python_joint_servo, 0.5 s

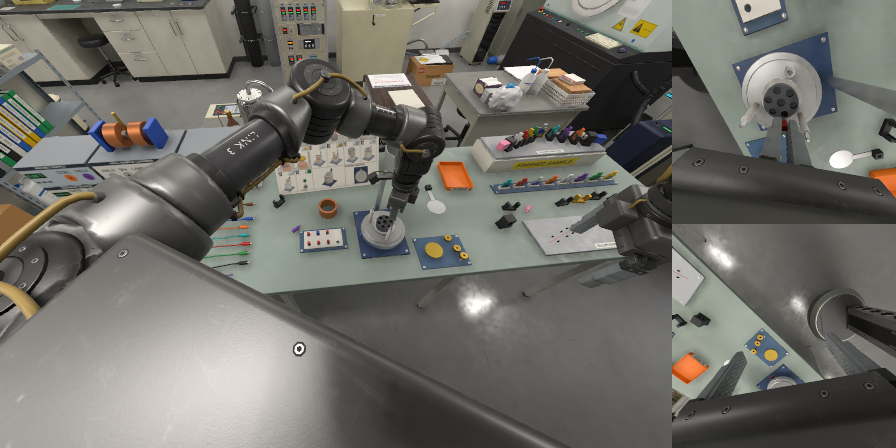R joints 129 39 -128 115 -68 22 -110, 480 -311 1181, 0 0 -100, -100 0 0, 110. L joints 92 -2 -115 66 -68 12 70, 582 41 990, -1 0 -100, 100 1 -1, 9. Torso joints 868. Base. Camera 116 29 1552, 51 23 -82, 41 -91 0
right.servo_j([2.251, 0.688, -2.231, 2.012, -1.180, 0.376, -1.918])
right.gripper.move(0.110)
left.servo_j([1.607, -0.032, -2.006, 1.148, -1.183, 0.217, 1.224])
left.gripper.move(0.009)
torso.move(0.868)
base.move(0.000, 0.000, 0.000)

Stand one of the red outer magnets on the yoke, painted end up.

left.servo_j([1.580, -0.041, -2.017, 1.124, -1.165, 0.202, 1.215])
left.gripper.move(0.006)
